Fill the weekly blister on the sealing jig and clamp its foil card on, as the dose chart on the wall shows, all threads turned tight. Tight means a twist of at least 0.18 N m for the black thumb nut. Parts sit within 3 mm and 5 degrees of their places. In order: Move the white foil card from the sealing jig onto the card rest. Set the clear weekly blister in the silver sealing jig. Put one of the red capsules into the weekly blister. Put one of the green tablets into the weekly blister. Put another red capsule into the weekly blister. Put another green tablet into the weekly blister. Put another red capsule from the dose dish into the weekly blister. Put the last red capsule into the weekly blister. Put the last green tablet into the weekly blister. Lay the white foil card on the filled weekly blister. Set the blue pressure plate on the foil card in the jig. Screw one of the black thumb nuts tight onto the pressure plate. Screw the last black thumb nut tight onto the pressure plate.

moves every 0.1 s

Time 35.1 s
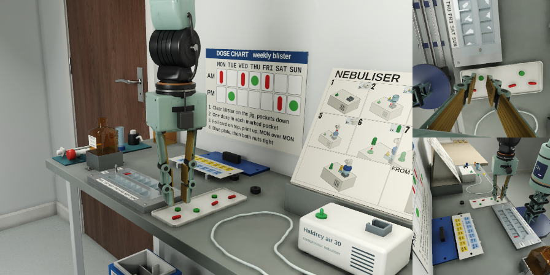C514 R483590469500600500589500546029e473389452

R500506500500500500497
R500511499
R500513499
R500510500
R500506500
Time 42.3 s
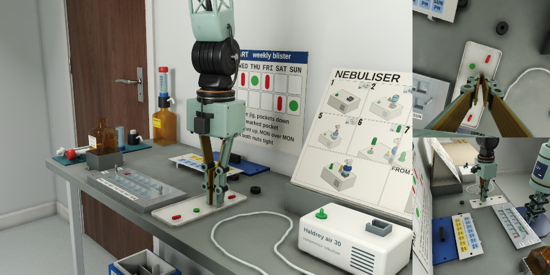C514 R505595478500600501577500437007e487397450

R498492501
R495485503500501500500
R484484511500502500500
R473491520500503500500
R460497529499503500500
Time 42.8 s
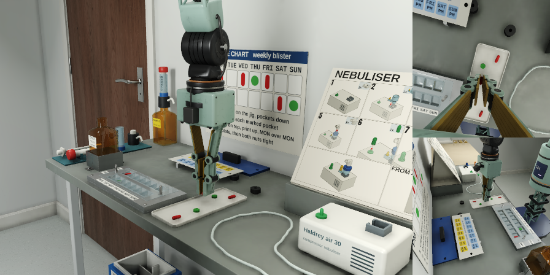C514 R497590484500600501575500434007e480393451

R453498533499503500500
R449498536500504500500
R449498536501504501500
R449497535501503501500
R449498535501503501500
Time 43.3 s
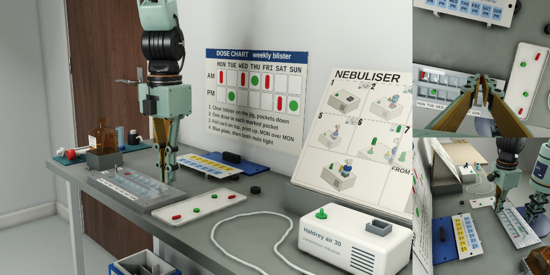C514 R471588502501600500571499430007e459393462

R450498534501503501500
R454499533501503502500
R463501527501503502500
R473504519
R486507509501501502500
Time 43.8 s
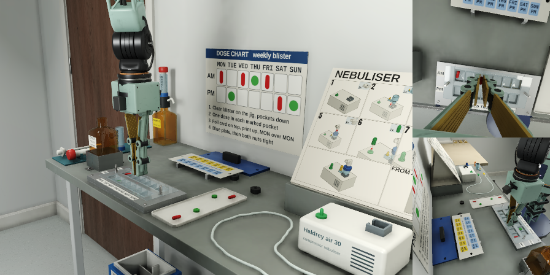C514 R453589515501600499568499427007e441396469

R496509503
hold
R501503500501500501507
R500500500
R500500500
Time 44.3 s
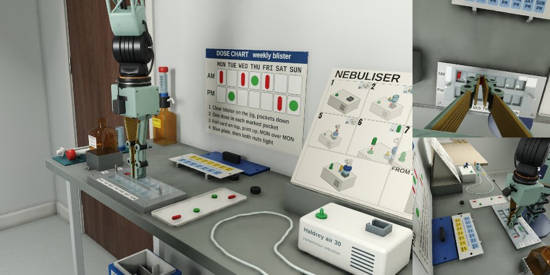C514 R452591516500600500568500426010e442398471

hold
hold
hold
hold
hold
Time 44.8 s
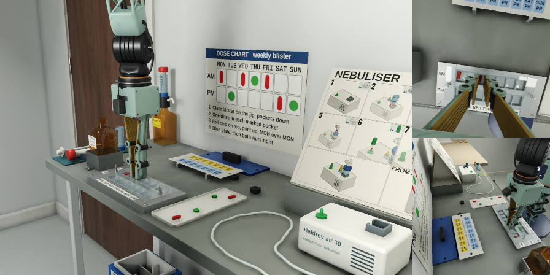C514 R452591516500600500568500426014e442398470

hold
hold
R501494500500495500500
R504489498500488500515
R517490491500480500500
